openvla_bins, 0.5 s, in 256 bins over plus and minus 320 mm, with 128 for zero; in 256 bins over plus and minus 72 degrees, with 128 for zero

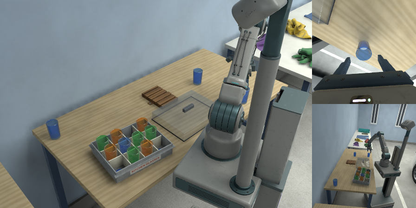R 476 -111 1758, 14 81 57, 16 -59 79, 84. Base. Camera 1076, -1 -81 -59

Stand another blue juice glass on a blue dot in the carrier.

128 133 132 127 128 128 194 128 128 128
